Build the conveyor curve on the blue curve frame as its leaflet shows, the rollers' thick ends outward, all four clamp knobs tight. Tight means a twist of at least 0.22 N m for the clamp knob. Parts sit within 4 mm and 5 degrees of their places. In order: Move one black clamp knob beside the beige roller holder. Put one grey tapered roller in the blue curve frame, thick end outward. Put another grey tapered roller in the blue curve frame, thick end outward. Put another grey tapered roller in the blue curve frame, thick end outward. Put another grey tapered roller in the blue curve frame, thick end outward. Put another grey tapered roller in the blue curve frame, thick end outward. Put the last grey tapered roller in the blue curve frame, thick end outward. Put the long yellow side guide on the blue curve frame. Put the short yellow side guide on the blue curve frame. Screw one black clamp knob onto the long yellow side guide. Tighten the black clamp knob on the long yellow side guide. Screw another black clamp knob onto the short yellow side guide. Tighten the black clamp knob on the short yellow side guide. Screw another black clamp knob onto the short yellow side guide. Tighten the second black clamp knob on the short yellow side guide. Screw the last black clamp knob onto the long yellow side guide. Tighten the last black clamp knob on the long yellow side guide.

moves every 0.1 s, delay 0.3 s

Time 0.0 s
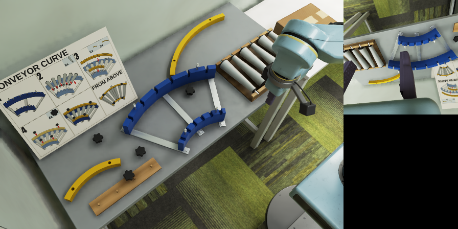C560 R563663355501600500423501436072e644610344

hold
B500504500
B500515500
B500529500
B500542500
B500551500
B500555501
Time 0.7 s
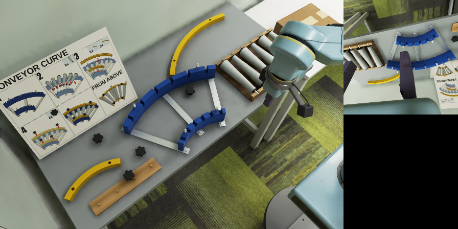C560 R560663353501600500423501436072e642610342

B500555501
B500553500
B500546500
B500533500
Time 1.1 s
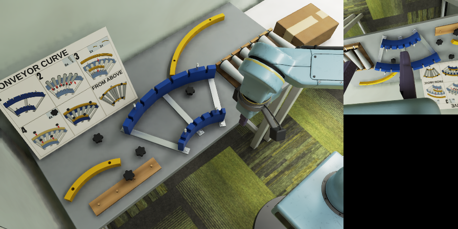C560 R542663338501600500423501436072e626610329

B500520500
hold
hold
hold
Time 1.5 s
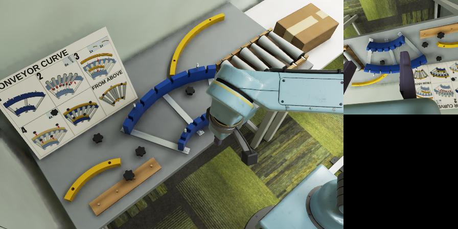C560 R528664326501600500423501436072e610610316

hold
hold
hold
R499506508500501500471
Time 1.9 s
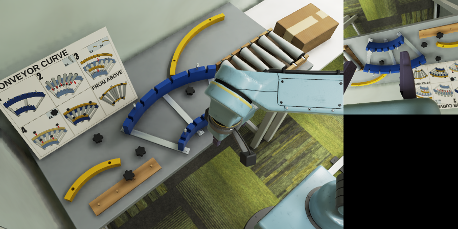C560 R528663326501600500423501436072e609610315

R498514518500502500500
R496525531500503500500
R494533540500503500500
R493537546500504500500
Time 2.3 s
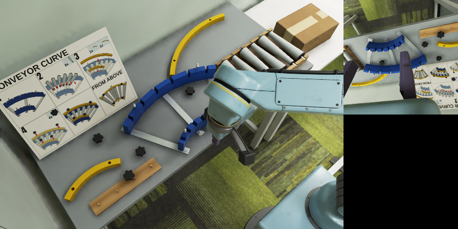C560 R528665329501600500422501437064e608610315

R494538549500504500500
R494539550500505500500
R493540550500505500500
R493539549501504500500
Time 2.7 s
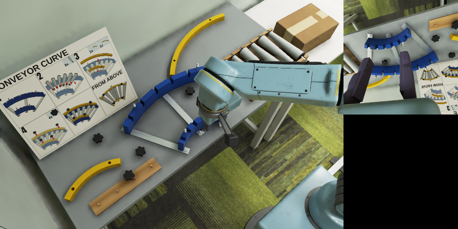C560 R525680346501600500419501441043e602612321

R493540551501504501500
R493539550500505501500
R494539549500505500500
R493539550501505500500
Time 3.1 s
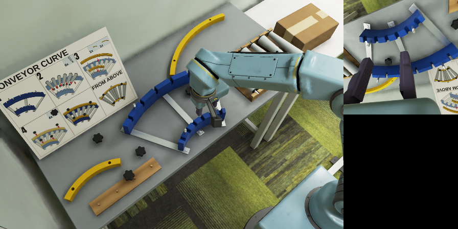C560 R521698369501600500415501447043e590618331

R493540550501505500500
R493539550500504500500
R493539550500504501500
R493538548501504501500
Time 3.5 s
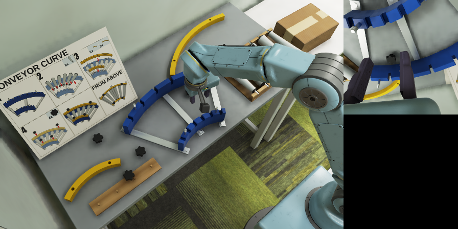C560 R518713388501600499412501452043e579629345

R493534544501504500500
R494527534500503500500
R496518522500502500500
R498508511
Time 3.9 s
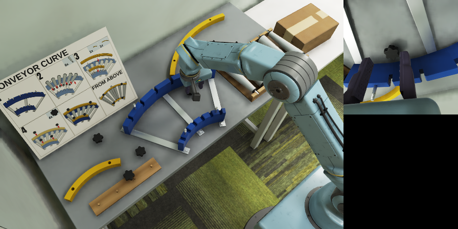C560 R515730409501600499409501458043e570645361

hold
hold
hold
R500510500500500501500
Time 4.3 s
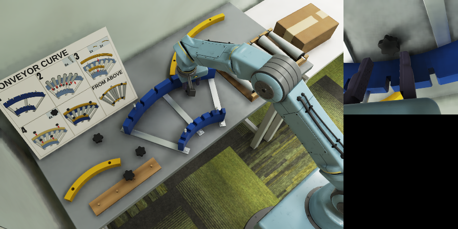C560 R513739420502600499408501461043e567656368

R501520500
R501524500
R500522500500500500460
R501512500500500500460
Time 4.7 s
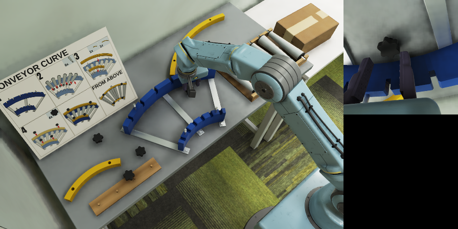C560 R513742420501600499408500461043e567656369

R502504501500500500460
hold
hold
R500500500
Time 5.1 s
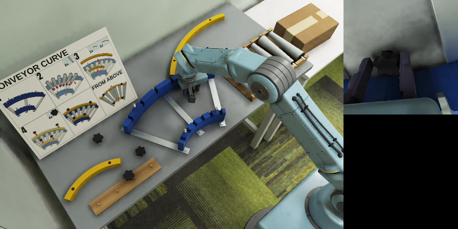C560 R514749420501600499408500461043e565660370

R501500500500500500466
hold
hold
hold
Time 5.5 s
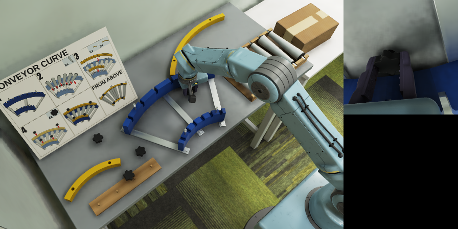C560 R514749420501600499408500461032e566660371

R502490499
R507481497
R525479492
R544483486
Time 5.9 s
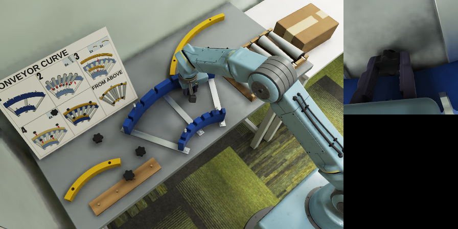C560 R514749420501600499408500461031e566660371

R556488482500499500500
R560494481
R559500481
R556505482
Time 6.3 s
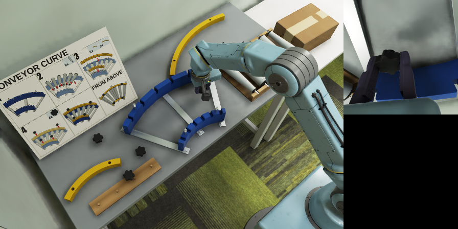C560 R528741416500600500408500461031e573648367

R543511486
R528517491
R513519497
R504517499
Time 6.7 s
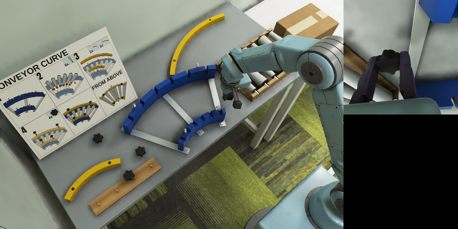C560 R551741410500600500408500460031e588634363

R500510500
hold
hold
hold
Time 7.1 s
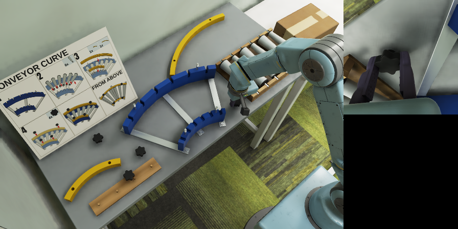C560 R558749407500600499408500460031e589634365

hold
R500500500500499500511
hold
hold
hold
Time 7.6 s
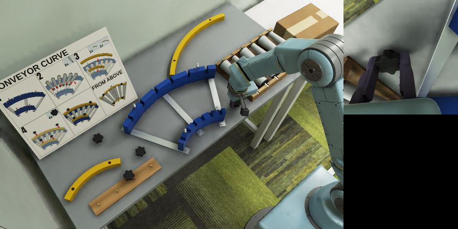C560 R558749407500600499408500460031e589635365

R500499500
R499492500
R498483500
R499469504500499500500
R500461512500497500500
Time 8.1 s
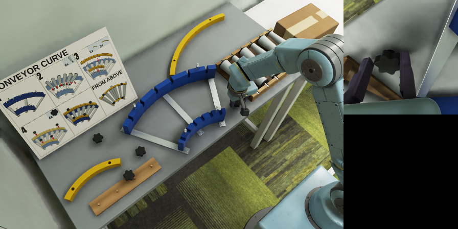C560 R558749407500600499409500459043e589635365

R504471529500492500500
R506488547500488500500
R506500553499487500500
R505504548499488500500
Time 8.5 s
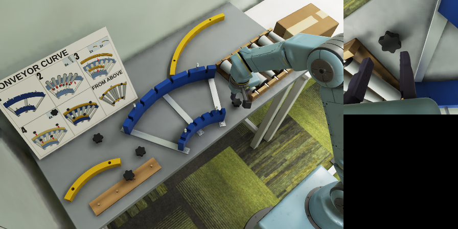C560 R558739409500600500409500458043e593630361

R505505536500491500500
R503504524501494500500
R501501511501497500500
R500500503500499500500
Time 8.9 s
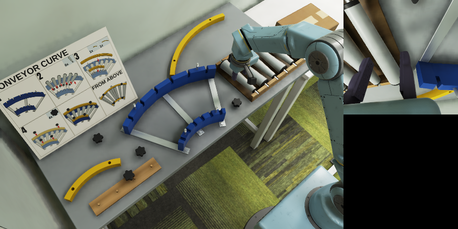C560 R560734430501600499419500442043e595638373

R500500500
hold
R500501500
R500506500
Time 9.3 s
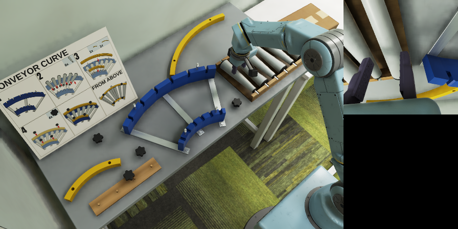C560 R560735437501600499423500437043e596641377

R500512500
R500518501
R500520501
R500519500
R500514500500500500460
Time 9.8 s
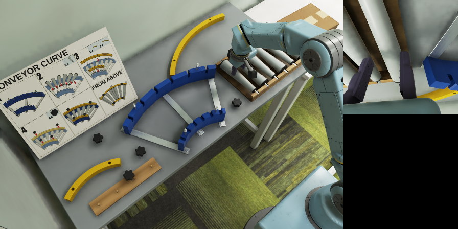C560 R561738437501600499422500437043e595643378

R501508500500500500460
R501503501500500500460
R501500501500500500465
hold
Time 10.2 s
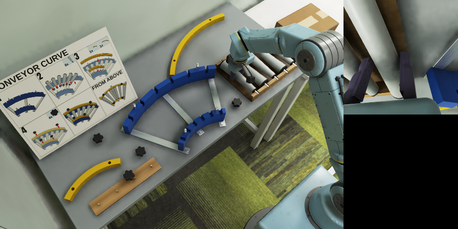C560 R561745437501600499422500437043e594646381

hold
hold
hold
R500489500
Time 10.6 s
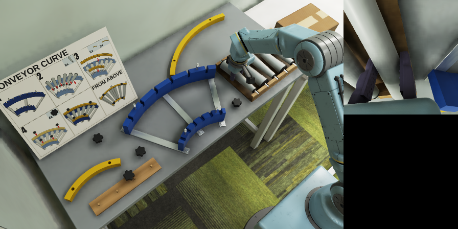C560 R561746437501600499422500437033e594647381

R498477499
R492462493501498500500
R483454486500497500500
R470457476500495499500
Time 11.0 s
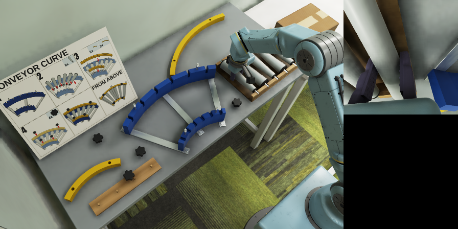C560 R561746437501600499422500437033e594646381

R460469469500493499500
R453481462499492499500
R451489460499492499500
R450495461499492499500
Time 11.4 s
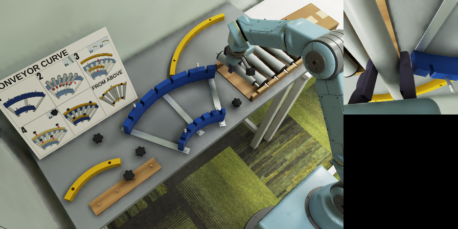C560 R554727431501600499425500433033e594638372

R450496461499491499500
R450496460499491499500
R449497459499491500500
R449497459499492500500
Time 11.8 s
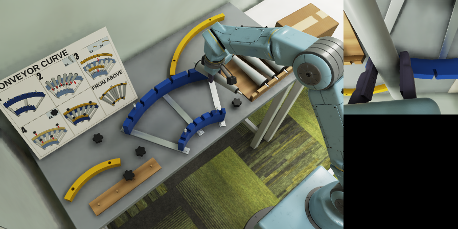C560 R535722416503600499433501426033e584636363

R450497460500492500500
R451498461500491499500
R451500460499491499500
R452508462499492500500
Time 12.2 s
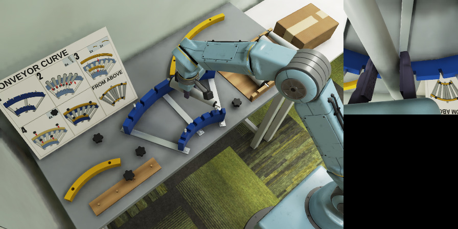C560 R511720395504600497445500417033e573639356

R458515467499493500500
R472519478499495500500
R487518489500498500500
R496511497
